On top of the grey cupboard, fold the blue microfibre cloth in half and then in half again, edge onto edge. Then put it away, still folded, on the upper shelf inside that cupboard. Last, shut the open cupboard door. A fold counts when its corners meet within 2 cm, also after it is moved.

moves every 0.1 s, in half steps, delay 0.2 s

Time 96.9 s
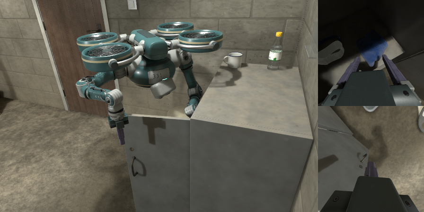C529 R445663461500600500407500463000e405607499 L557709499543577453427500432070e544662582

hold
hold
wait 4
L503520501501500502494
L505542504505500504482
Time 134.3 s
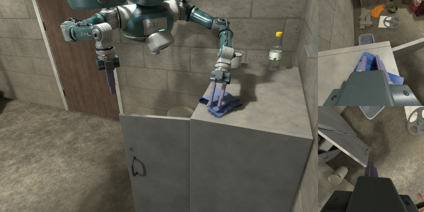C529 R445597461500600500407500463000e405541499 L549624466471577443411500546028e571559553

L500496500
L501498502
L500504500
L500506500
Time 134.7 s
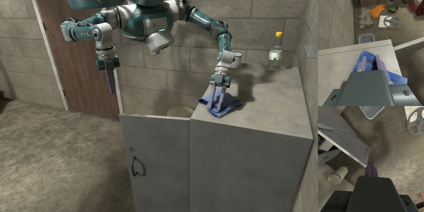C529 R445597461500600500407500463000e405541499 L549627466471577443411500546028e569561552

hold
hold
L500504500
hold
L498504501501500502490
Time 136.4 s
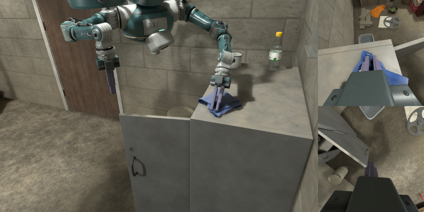C529 R446597461500600500407500463000e405541499 L549627466470576443411500546009e569562552

hold
hold
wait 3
L499500503
L499492503
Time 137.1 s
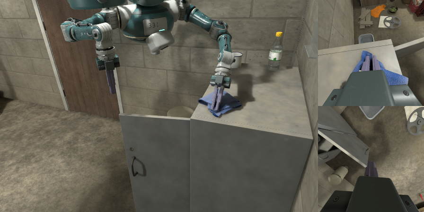C529 R446597461500600500407500463000e405541499 L549627466470576443411500546008e569562552

L501478504
L503466505500498500500
L509456506500496500500
L515454507500496500500
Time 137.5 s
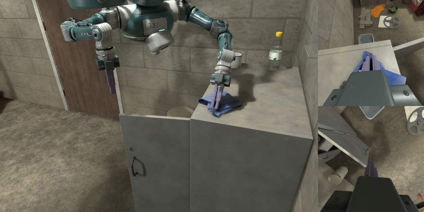C529 R445598461500600500407500463000e405541499 L549625466471577443411500546007e570561553

L516454506500496500500
L515458507500494500500
L511468505
L508478504
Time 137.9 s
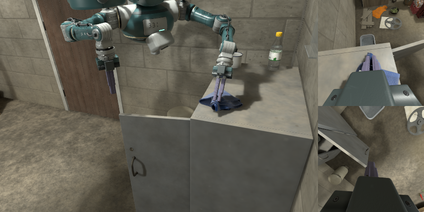C529 R445597461500600500407500463000e405541499 L552616467472577442410500543007e574556555

hold
L501496502
L502500499500498500500
hold
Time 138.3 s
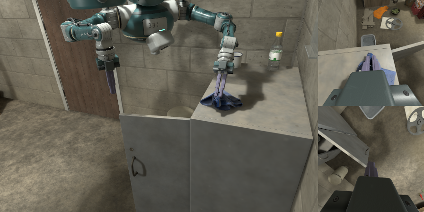C529 R445597461500600500407500463000e405541499 L553612468473577442409500542007e575554557

L500500500
hold
hold
hold
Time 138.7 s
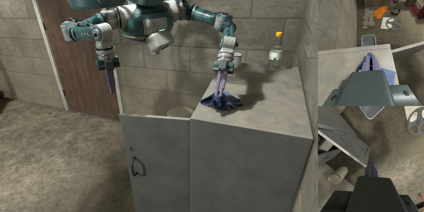C529 R445597461500600500407500463000e405541499 L553612468474577442409500541007e575554557

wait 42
R510500500496496498500 L504488502
R521498502491492494510 L507474507498502501500
R541498503483486490507 L513450515494504502500
R555496506477482484509 L518434522492506503500
R566494508475480481500 L523422526492506503500
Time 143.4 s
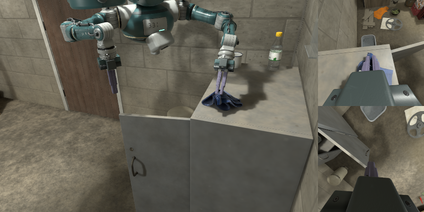C529 R448597461503600496408501460000e405542499 L554609469473576441409500542007e576553558

R567492509474478479511 L524418525493508505500
R567492509474478479500 L524416525492510506500e519468535
R567492509474478479503 L525416522492510506500
R569492508475478481500 L525418522491512504500
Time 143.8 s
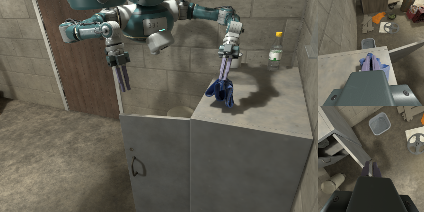C529 R460596463516597481415504447011e402543501 L558594474469573439411500546007e581548565

R569492508473478482503 L525422519492512503500
R567492509474478479500 L520440515495510503500
R568492511474476479503 L514458510497508502500
R567492512474478479500 L506480505
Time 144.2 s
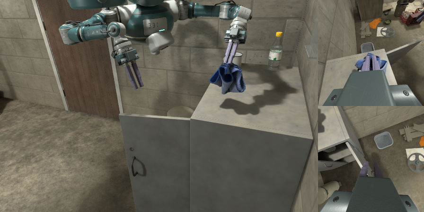C529 R474595464531589467424503435017e402544501 L563579478462568437415501552007e583543571

R569492515475478478500 L503492501498502501500
R570498520480478478500
R571504526483476475504e509522499
R572510530483476473500e506526501
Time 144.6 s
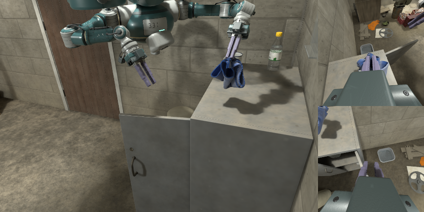C529 R487593467549577459435501424020e402548501 L565575479460567438416500554007e584542571

R573510535485474471500
R571510536485476471500
R571510536485476471504
R570512534485476471500
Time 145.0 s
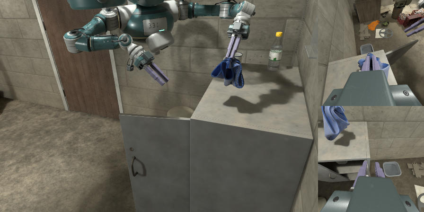C529 R501595473568563462449503414024e404553501 L565575479460567438416500554007e584542571

R570510534486476473500
R570510534486476473500
R566508535486476473500
R554508528490480478500
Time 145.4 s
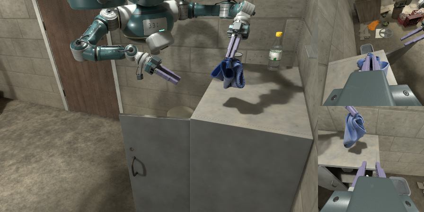C529 R515597480584545469464502407028e408563502 L564575479460567438416500554007e584542571

R537504518491488484503
R518502509
R505502504498498497500
R500500500
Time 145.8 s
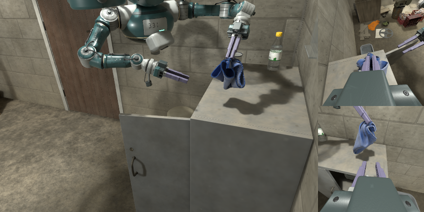C529 R524598485592531476475500403028e414571504 L565575479460567438416500554007e584542571

hold
hold
hold
hold
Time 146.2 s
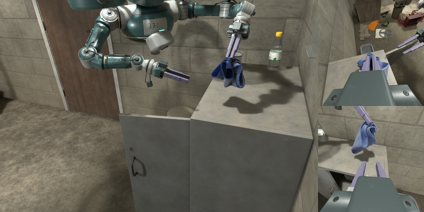C529 R524598485592530477476500403031e414572505 L565575479460567438416500554007e584542571

hold
hold
hold
hold
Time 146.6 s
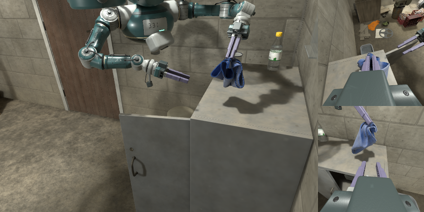C529 R524598485592531477476500403031e414572505 L565575479460567438416500554007e584542571

hold
hold
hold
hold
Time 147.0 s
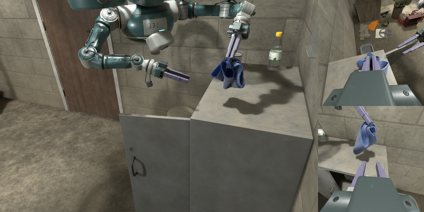C529 R524598485592531477475500403031e414572505 L565575479460567438416500554007e584542571

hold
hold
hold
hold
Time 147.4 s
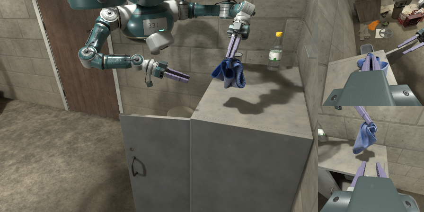C529 R524598485592531477475500403031e414572505 L565575479460567438416500554007e584542571

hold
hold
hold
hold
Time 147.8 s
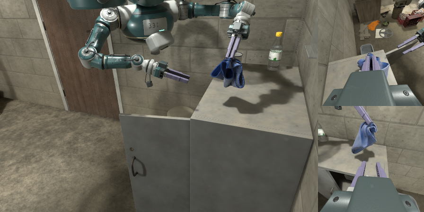C529 R524598485592531477475500403031e414572505 L565575479460567438416500554007e584542571

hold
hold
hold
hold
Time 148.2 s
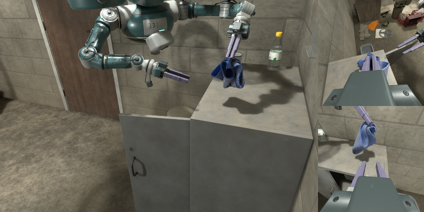C529 R524598485592531477475500403031e414572505 L565575479460567438416500554007e584542571

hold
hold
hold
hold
